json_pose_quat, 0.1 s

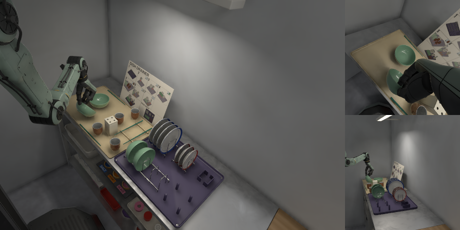R 396 385 940, -42 -12 -90, 86 26 -43, 0, tips 20 48 148, 30 66 150, 9 66 150, -14 52 68. Base. Camera 60 -622 1729, 59 51 -63, 74 -65 16
{"arm": {"position": [0.396, 0.385, 0.940], "rotation": [0.133, -0.580, -0.784, 0.178], "gripper": 0.000, "thumb": [0.020, 0.048, 0.148], "index": [0.030, 0.066, 0.150], "middle": [0.009, 0.066, 0.150], "ring": [-0.014, 0.052, 0.068]}, "base": [0.000, 0.000, 0.000]}

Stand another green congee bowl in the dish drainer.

{"arm": {"position": [0.400, 0.384, 0.957], "rotation": [0.175, -0.571, -0.768, 0.231], "thumb": [0.022, 0.062, 0.143], "index": [0.028, 0.057, 0.147], "middle": [0.008, 0.057, 0.146]}}
